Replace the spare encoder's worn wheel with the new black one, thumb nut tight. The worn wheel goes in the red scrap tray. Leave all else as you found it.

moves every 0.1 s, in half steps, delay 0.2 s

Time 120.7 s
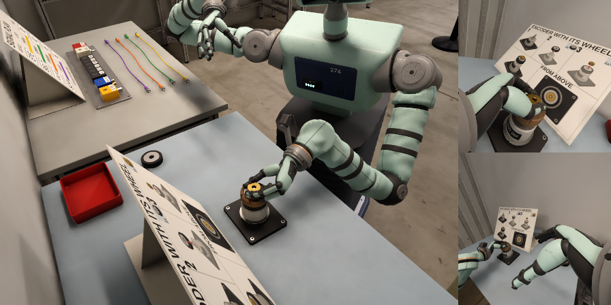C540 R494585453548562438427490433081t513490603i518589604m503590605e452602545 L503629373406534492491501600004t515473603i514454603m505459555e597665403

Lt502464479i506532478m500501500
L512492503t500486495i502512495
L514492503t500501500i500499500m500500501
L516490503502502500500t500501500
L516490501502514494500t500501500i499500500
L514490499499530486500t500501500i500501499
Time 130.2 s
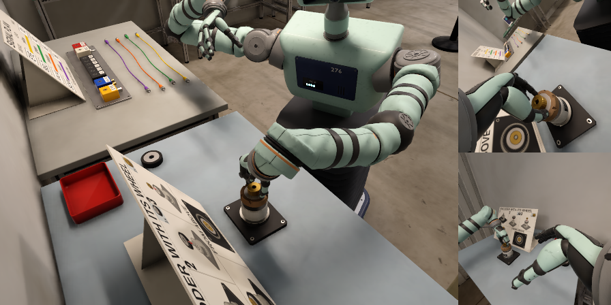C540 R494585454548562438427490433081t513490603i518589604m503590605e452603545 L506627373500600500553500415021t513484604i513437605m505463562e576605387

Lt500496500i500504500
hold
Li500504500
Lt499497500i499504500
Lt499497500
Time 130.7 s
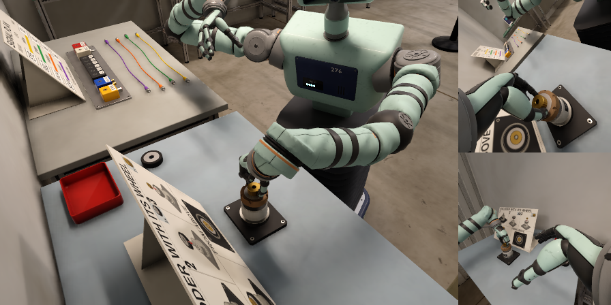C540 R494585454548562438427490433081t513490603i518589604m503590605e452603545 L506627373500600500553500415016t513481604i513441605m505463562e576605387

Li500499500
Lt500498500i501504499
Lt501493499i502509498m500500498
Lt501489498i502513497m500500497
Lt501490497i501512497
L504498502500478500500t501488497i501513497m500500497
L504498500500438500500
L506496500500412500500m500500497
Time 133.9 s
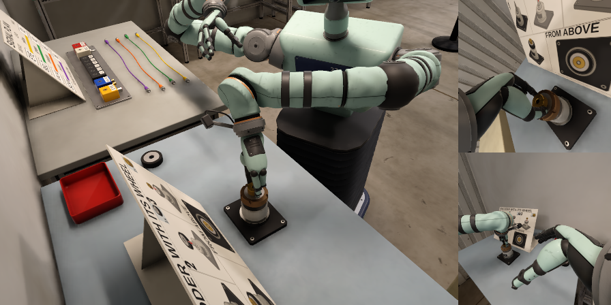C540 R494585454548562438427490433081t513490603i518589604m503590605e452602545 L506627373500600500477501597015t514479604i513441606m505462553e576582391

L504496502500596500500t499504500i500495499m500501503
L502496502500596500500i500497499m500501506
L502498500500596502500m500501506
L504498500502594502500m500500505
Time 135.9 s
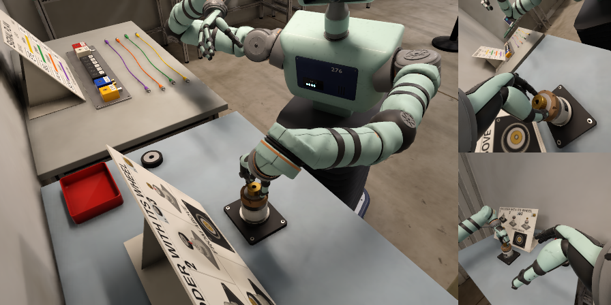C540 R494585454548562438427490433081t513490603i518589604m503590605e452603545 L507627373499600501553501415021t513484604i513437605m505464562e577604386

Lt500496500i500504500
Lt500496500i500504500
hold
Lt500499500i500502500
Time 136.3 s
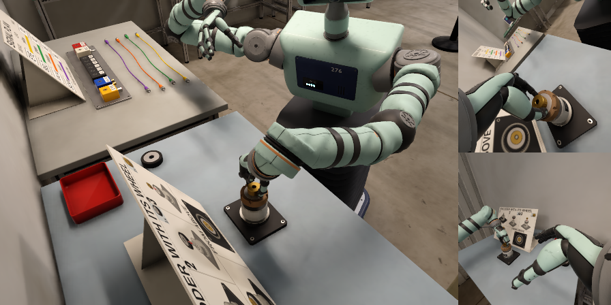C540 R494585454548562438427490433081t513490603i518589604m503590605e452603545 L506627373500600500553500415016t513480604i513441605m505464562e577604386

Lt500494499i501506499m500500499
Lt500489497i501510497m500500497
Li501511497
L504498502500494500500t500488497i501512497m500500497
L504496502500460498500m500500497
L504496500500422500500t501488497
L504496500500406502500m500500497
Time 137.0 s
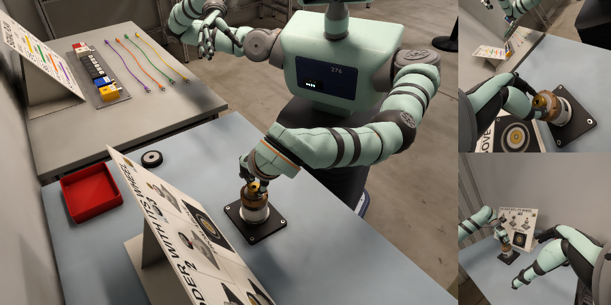C540 R494585454548562438427490433081t513490603i518589604m503590605e452603545 L506627373500600500555500416013t513478604i513443605m506463559e577604386

L504496500500402502500
L504496500500402502500
L504496500500404502500t501489497m500500498e538488488
L504496500500404502500
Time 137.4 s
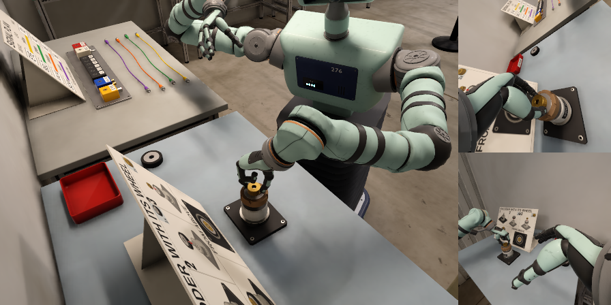C540 R494585454548562438427490433081t513490603i518589604m503590605e452603545 L506627373501600500595499468012t513478604i513442605m506463556e594610378

L504496500500402502500
L504496500500402500500m500499499
L504496500500404500500
L504496500500402500500
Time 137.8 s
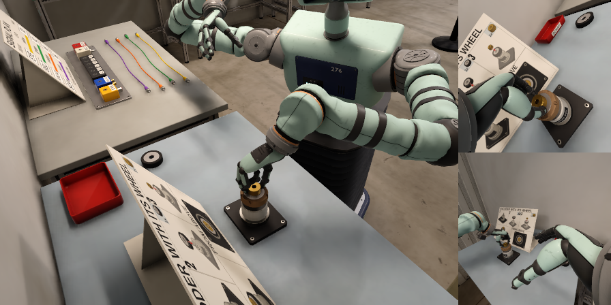C540 R494585454548562438427490433081t513490603i518589604m503590605e452603545 L506627374500600500592500540012t513478604i513442605m506463554e599604376

L504496500500402500500
L504496502498402500500
L506496502498404498500
L506498500500404498500
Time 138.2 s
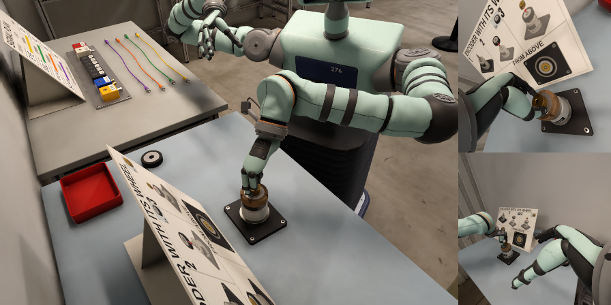C540 R494585454548562438427490433081t513490603i518589604m503590605e452603545 L506627373500600501540499592013t513478604i513442605m506462553e590592381

L504496500498410500500
L504494502498444500500
L504494502498482500500
hold
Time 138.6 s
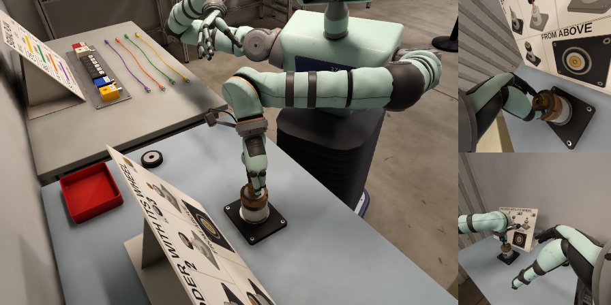C540 R494585454548562438427490433081t513490603i518589604m503590605e452602545 L506627373500600500469500595013t514478604i513443605m506462553e575580393

L506496502500500500500
hold
hold
L504496502500504500500t500491498i501508498
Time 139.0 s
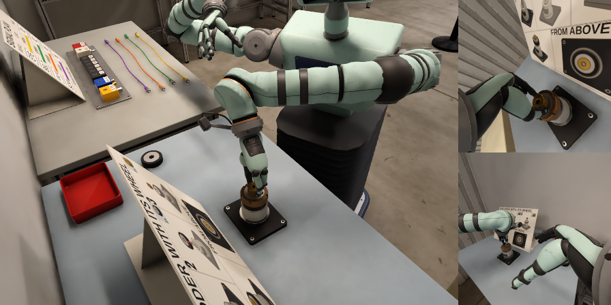C540 R494585454548562438427490433081t513490603i518589604m503590605e453602545 L506627373500600500461500592013t514479604i513443605m506462553e573579395

L504496502500512500500t500497499i500503499
L504498502500546500500t500501500i500499500
L504498502502580500500t500501500i500499500e559546441
L506496500502594502500t499502500i500499500
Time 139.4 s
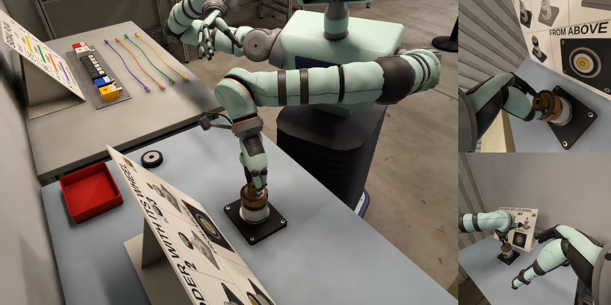C540 R494585454548562438427490433081t513490603i518589604m503590605e452602545 L506627373500600499465501594014t514479604i513442605m506462553e574580395

L504496500500596502500t499503500i500499500
L502498502500596502500t500504500i501497500
L502498502500596502500t500503500
L502496500500598502500i500499500
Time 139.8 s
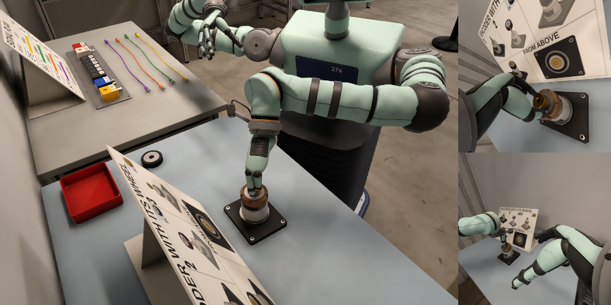C540 R494585453548562438427490433081t513490603i518589604m503590605e452603545 L507627373500600500530500595017t514481604i513440605m506462553e588590382

L502496498500598500500m500501503
L504496498502596500500t499501500m500501506
L504496500502596502500i500499500m500501506
L502498500502596502500m500500505
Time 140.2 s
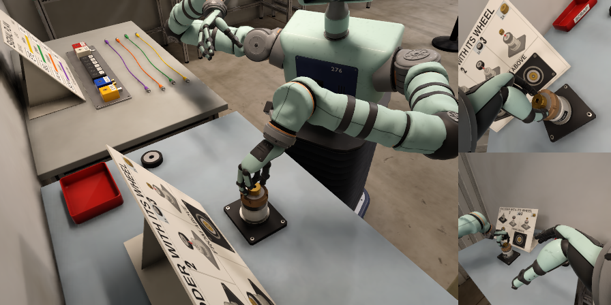C540 R494585454548562438427490433081t513490603i518589604m503590605e452603545 L507627374501600499587499550021t514483604i513438605m506463554e598602377

L502498500500596502500m500500504
L502496500500596502500
L502496502500596500500
L502496502500596500500
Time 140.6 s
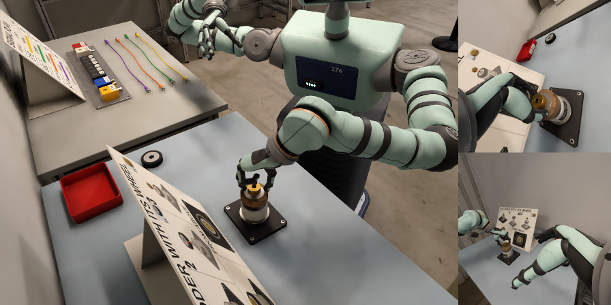C540 R494585454548562438427490433081t513490603i518589604m503590605e452603545 L507627373500600500598500479021t513484604i513437605m506464561e596609377

L502498502500588500500
L502498504498554500500
L502496504498518500500
L506496502
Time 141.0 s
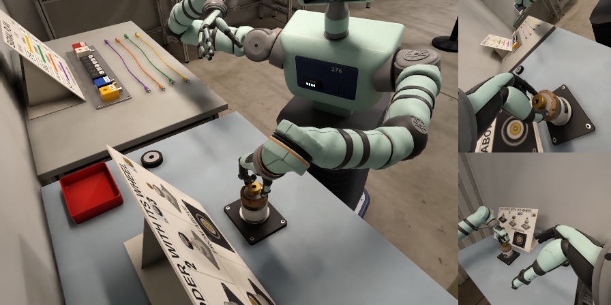C540 R494585454548562438427490433081t513490603i518589604m503590605e452603545 L507627373500600501560501420021t513484604i513437605m506464562e579605385

hold
hold
Lt500498500i500503500
Lt500496500i500505500
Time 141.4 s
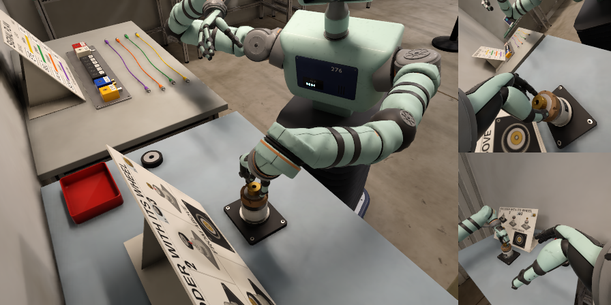C540 R494585454548562438427490433081t513490603i518589604m503590605e452602545 L507627373500600501553501415021t513484604i513437605m506464562e577604386

hold
Lt500496500i500505500
hold
Lt500497500i499500500
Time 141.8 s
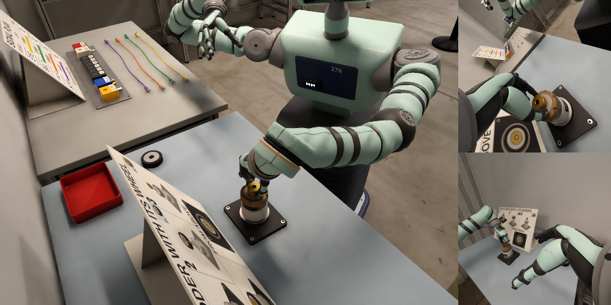C540 R494585454548562438427490433081t513490603i518589604m503590605e452603545 L506627373500600501553501415016t513481604i513441605m506464562e577604386

Li500504499
Lt500493499i501509498m500500498
L504498502500494500500t501489497i502513496m500500497
L504498500500460500500i502512497
L504496500500422500500t501488497i502513497m500500497
L506496500500406500500
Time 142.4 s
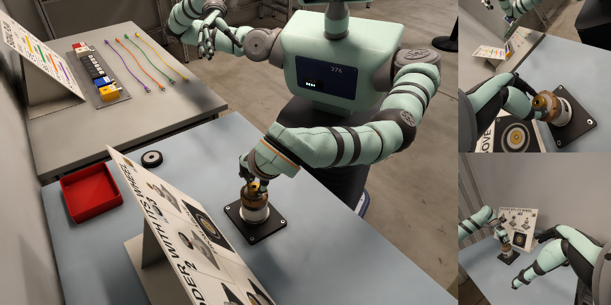C540 R494585454548562438427490433081t513490603i518589604m503590605e452603545 L506627374500600501555500416013t513479604i513443605m506464560e577604386

L506496500500402502500m500500497
L504496500500402502500e555504480
L504498500500402502500
L504496500500402502500m500500497
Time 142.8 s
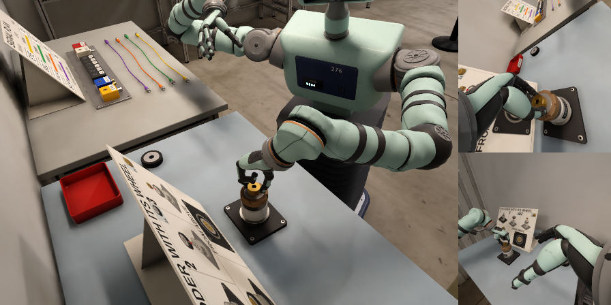C540 R494585454548562438427490433081t513490603i518589604m503590605e452603545 L506627373501600500595499467012t512478604i513442606m506464557e594609378

L504496500500404502500
L504496500500404500500
L504496500500402500500
L504498500498402500500t502490498m500499499
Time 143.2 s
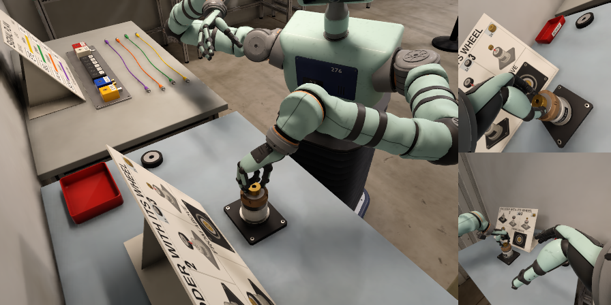C540 R494585454548562438427490433081t513490603i518589604m503590605e452603545 L506627374500600500592500540012t512478604i513442606m506464554e599603376

L506498502498402500500
L504496502500402500500
L504496500500402498500
L504498502498402498500
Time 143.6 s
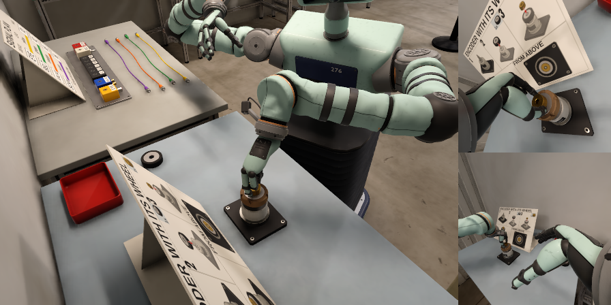C540 R494585454548562438427490433081t513490603i518589604m503590605e452603545 L506627373499600500540500592012t514478604i514442606m506463553e590591381

L504496502498410498500
L504496502498444500500
L504496502498480500500
L506496502
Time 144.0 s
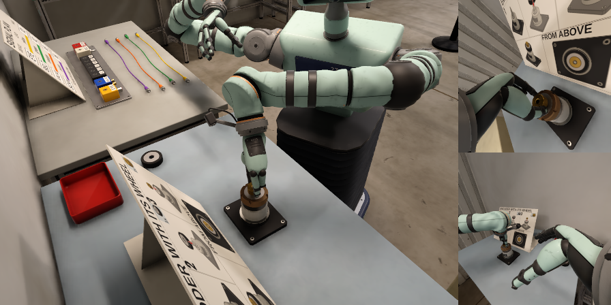C540 R494585454548562438427490433081t513490603i518589604m503590605e452602545 L506627373500600500470500595013t514478604i514443606m506463553e575580393

hold
Lt500491498i501509498
L504496502500504500500t500497499i500503499
L504498502500512500500t500501500i500499500
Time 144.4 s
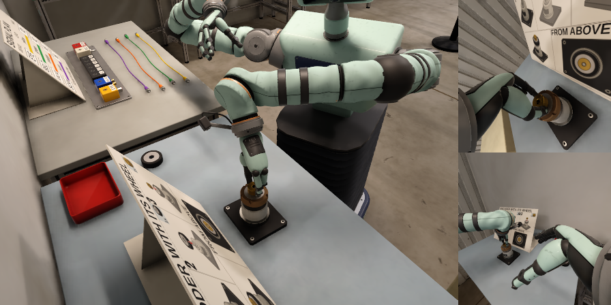C540 R494585454548562438427490433081t513490603i518589604m503590605e452602545 L506627373500600500461500592013t514479605i514443606m506463553e573579396

L504498502500544500500t500501500i500499500
L504498502500578500500t499502500i500499500e554544444
L504498500500592500500t499503500i500498500
L504496500500596500500t499505500i500496500m500500501
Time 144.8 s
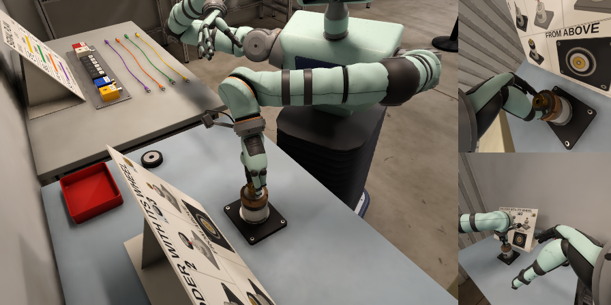C540 R494585454548562438427490433081t513490603i518589604m503590605e452603545 L506627373500600500477500597016t515480605i513441606m506463553e577580392

L502496502502596500500m500501505
L502496502502596502500t499502500m500500505
L504498500502596502500m500500505
L504498498500596502500m500500505
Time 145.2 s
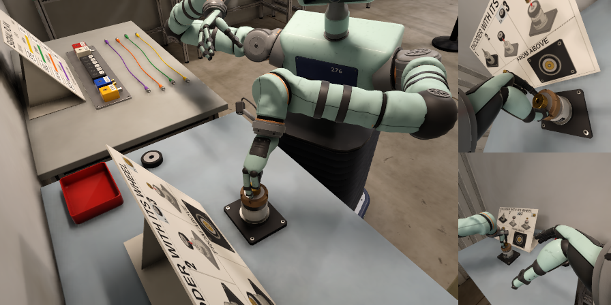C540 R494585454548562438427490433081t513490603i518589604m503590605e452603545 L507627374501600500547500588021t514484605i513437606m506463554e591593380

L502498500500596502500
L502498500502596500500i499500500m500500503
L502498500502596500500
L502498500502596502500
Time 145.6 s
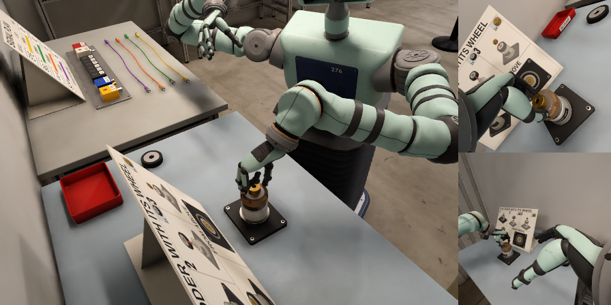C540 R494585454548562438427490433081t513490603i518589604m503590605e452603545 L507627374500600499594500533022t513485605i513436606m506463561e599604376

L502498500500596500500
L502496502500596500500
L502496502500596500500
L502498502500588500500
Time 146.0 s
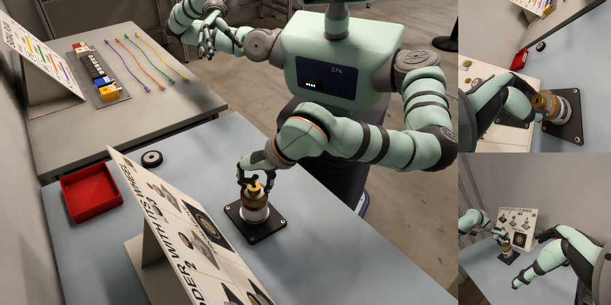C540 R494585453548562438427490433081t513490603i518589604m503590605e452603545 L507627373500600500592500461022t513485605i512436606m506463562e593609378

L502498504498554500500
L504496504498518500500
L506496502
hold
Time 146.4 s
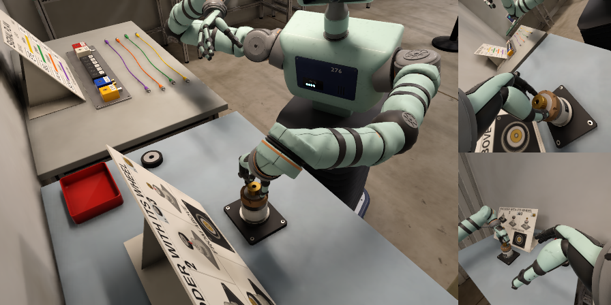C540 R494585454548562438427490433081t513490603i518589604m503590605e452603545 L506627373500600501554501416022t513485605i512436606m506463562e577604386

hold
hold
Lt499495500i500507500
hold
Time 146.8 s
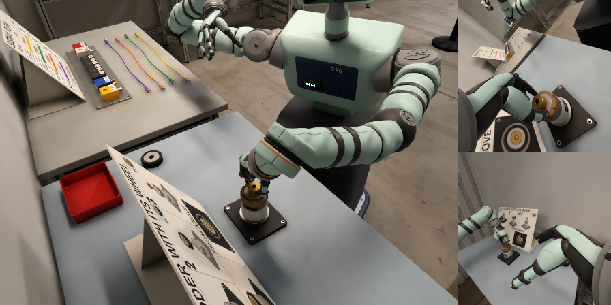C540 R494585454548562438427490433081t513490603i518589604m503590605e452603545 L507627373500600501553501415022t513485605i512436606m506463562e577603386

Lt500495500i501507499
Lt500498500i500503499
Lt501496499i501507498
Lt501492498i501511497m500500497
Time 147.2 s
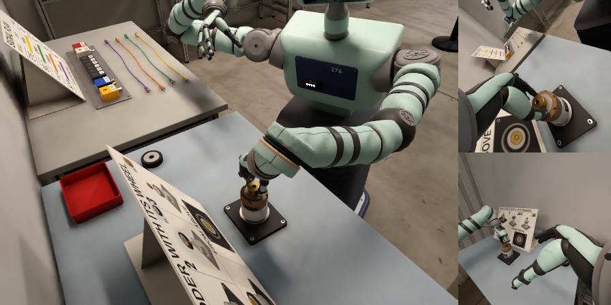C540 R494585454548562438427490433081t513490603i518589604m503590605e452603545 L506627373500600501553500415015t512480605i513442605m506463562e577603386

Lt501489497i502514496
hold
L504496500500478500500i502513497m500500497
L504496500500438500500
L506496500500412500500m500500497
L506496500500404502500m500500497
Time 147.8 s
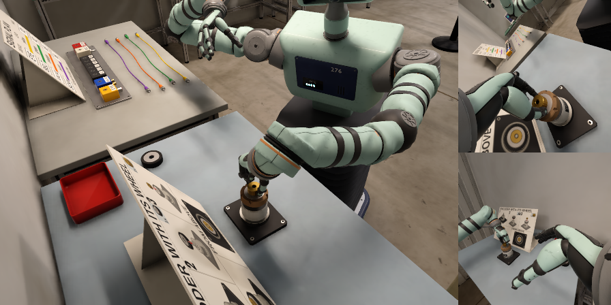C540 R494585454548562438427490433081t513490603i518589604m503590605e452603545 L506627373500600500559500419013t513479604i513443605m506463559e579605385

L506496500500402502500
L506496500500404502500
L504496500500404502500m500500498e530478491
L506496502500402502500
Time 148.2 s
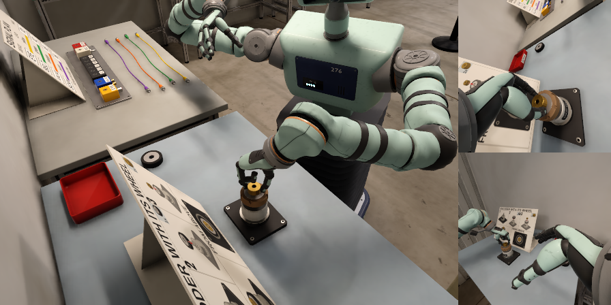C540 R494585454548562438427490433081t513490603i518589604m503590605e452603545 L506627373501600500597499477013t512478604i513443606m506463555e596608377

L506496502500402500500
L504496502500402500500
L504496502500402500500
L504496502498402500500
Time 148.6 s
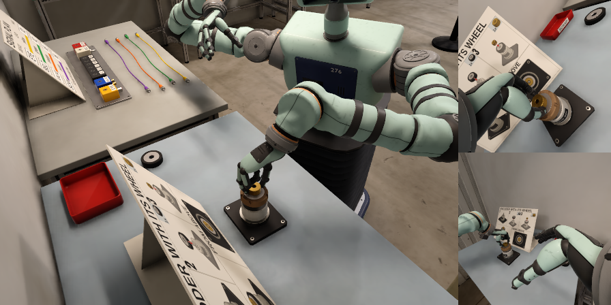C540 R494585454548562438427490433081t513490603i518589604m503590605e452603545 L506627373500600500588499548013t512478604i513442606m506463553e599600377

L504496502498402500500
L506496502498402500500
L506496502500404498500
L504496502500402498500
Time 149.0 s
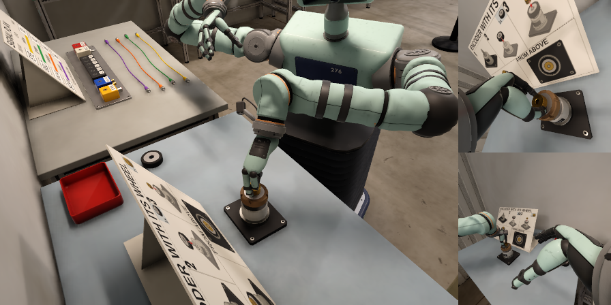C540 R494585454548562438427490433081t513490603i518589604m503590605e452603545 L506627373499600501531500595013t513478604i513443606m506463553e588588383

L504496502498424500500
L504494502498464500500
hold
hold
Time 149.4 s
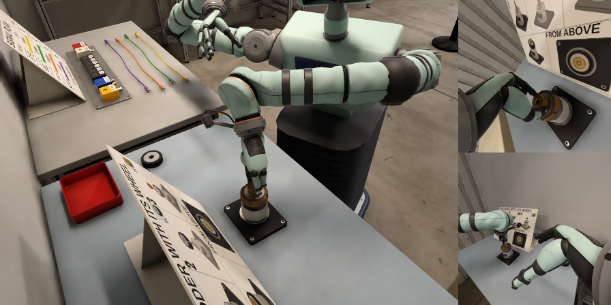C540 R494585454548562438427490433081t513490603i518589604m503590605e452602545 L506627373499600500465500594013t513479604i513443605m506463553e574579395

hold
L504496504498502500500t500494499i500506499
L504496504500512500500t500499500i500499500
L504496502500546500500t500501500e532524465
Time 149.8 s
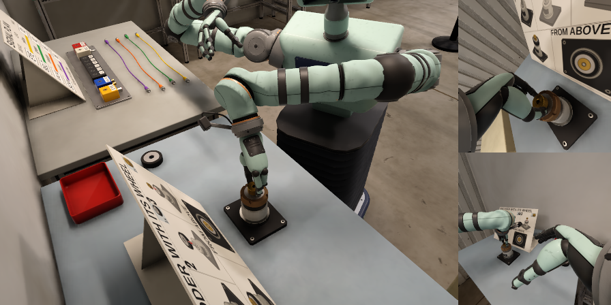C540 R494585454548562438427490433081t513490603i518589604m503590605e452603545 L506627373500600500461500592013t513479604i513444605m506463553e573578396

L504498502500580500500t500502500i501499500
L504498502502592500500t500503500i501499500
L504498500502594500500t500503500i500498500
L502498500500596502500t500503500i500497499
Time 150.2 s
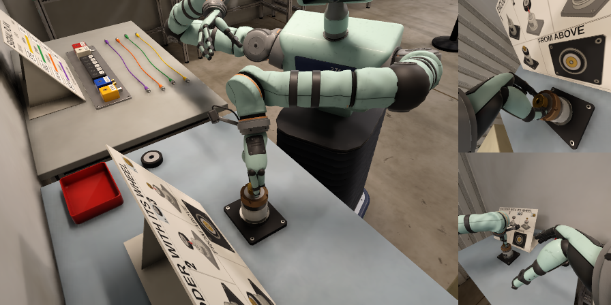C540 R494585454548562438427490433081t513490603i518589604m503590605e452602545 L506626373500600500494500600016t514480604i513441606m506463553e580582389

L502498502500596502500
L504496500500596500500i500498500m500500503
L504498500502596500500m500500505
L504498500502594502500t499501500m500501506
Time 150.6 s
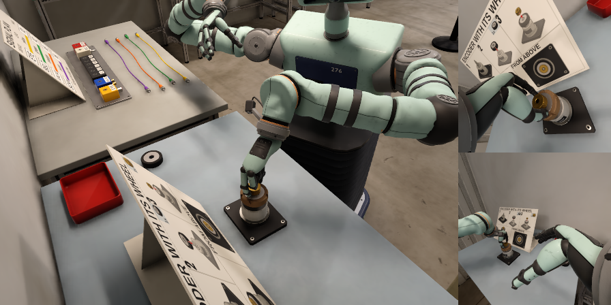C540 R494585454548562438427490433081t513490603i518589604m503590605e452603545 L506627374500600500563500578020t513483604i513438605m506463553e594595379

L502498500502594502500m499500505
L502500500502596500500m499500504
L502500502502596500500
L500498502502596500500m500500502
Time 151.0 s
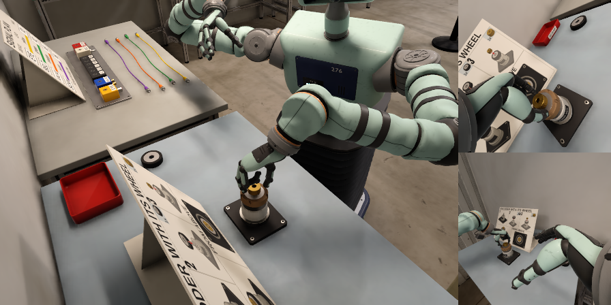C540 R494585454548562438427490433081t513490603i518589604m503590605e452603545 L507626373500600500599500516021t513484604i513437606m506464559e600605376

L502498502500596500500
L502496502500596500500
L502496502498590500500
L502498504498556500500
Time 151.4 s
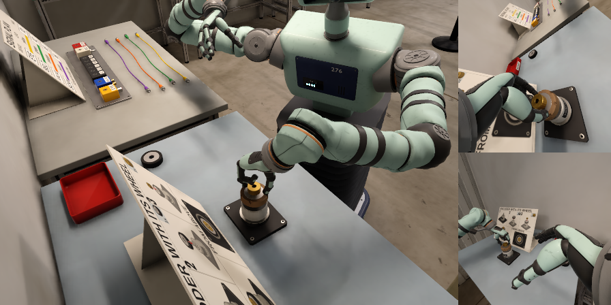C540 R494585453548562438427490433081t513490603i518589604m503590605e452603545 L507627373500600501584500445022t513484604i513437606m505464562e589608380

L504496504498518500500
L506496502
hold
hold
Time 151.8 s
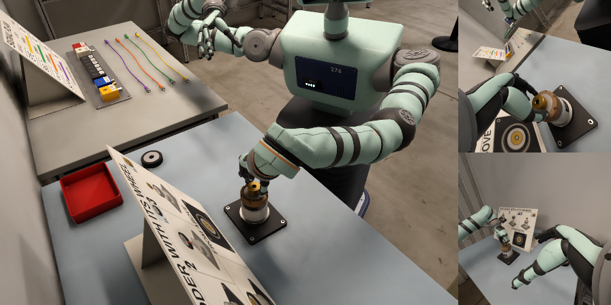C540 R494585454548562438427490433081t513490603i518589604m503590605e452603545 L506627373500600501553501415022t513484604i513437606m505464562e577603386

hold
Lt500496501i499506500
hold
Lt500495500i500506500
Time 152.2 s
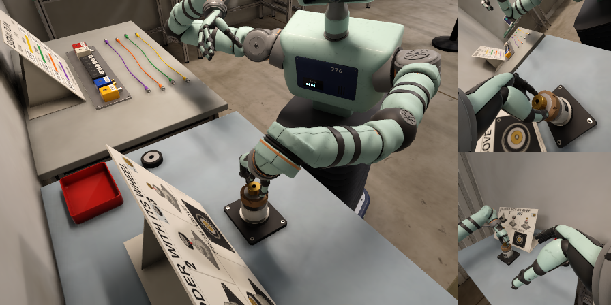C540 R494585454548562438427490433081t513490603i518589604m503590605e452603545 L506627373500600500553500415022t513484604i513437606m505464562e577603386

Lt500499499i500502499
Lt500496499i501506499m500500499
Lt500492498i501510497m500500497
Lt501488498i502513497
Lm500500497
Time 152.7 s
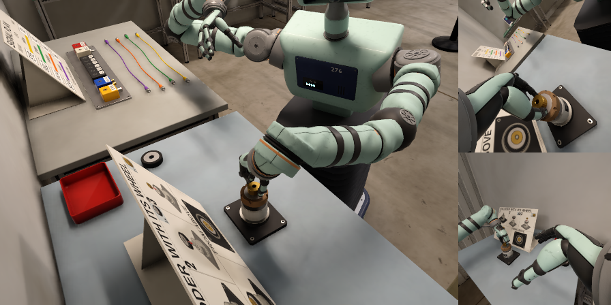C540 R494585454548562438427490433081t513490603i518589604m503590605e452603545 L506627373500600500553500415014t513480604i513442605m505464562e577603386

L504496502500478500500i502513497m500500497
L504496500500438500500t501490497
L506496500500412500500t501489497m500500497
L506498500500404502500
L504496502500404502500e561510477
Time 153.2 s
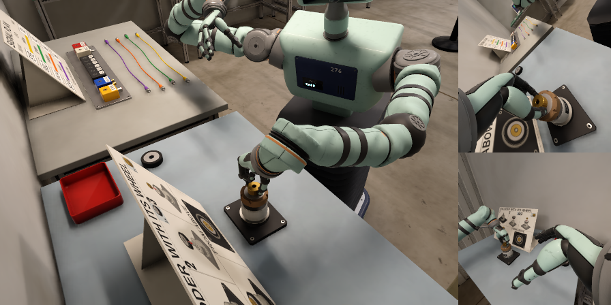C540 R494585454548562438427490433081t513490603i518589604m503590605e452603545 L506627373501600500570500429013t512479604i514443605m505463558e584606382

L504496502500404502500m500500498
L504498500502402502500
L506496500502402502500
L506496502500402500500t503490497m500499498
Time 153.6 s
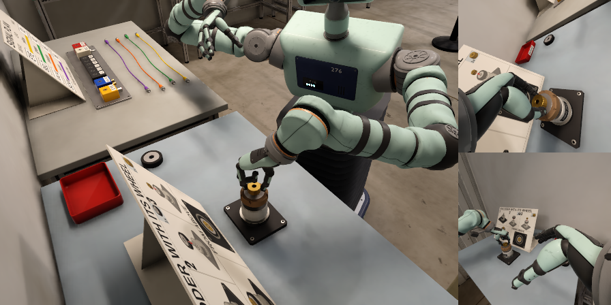C540 R494585454548562438427490433081t513490603i518589604m503590605e452603545 L506627373501600500600499495012t512478604i514443606m505463555e598607377

L504496502498404500500
L504496502498404500500
L504496502500402500500
L504496502500402500500
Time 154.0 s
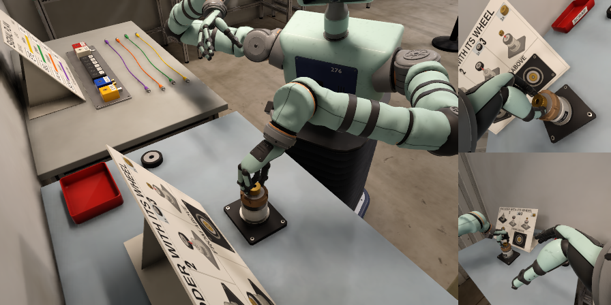C540 R494585454548562438427490433081t513490603i518589604m503590605e452603545 L506627373500600500577500563013t513478604i514442606m505463553e598597377

L504496502498402500500
L504496502498402498500
L504496502500402498500
L504496502498424500500
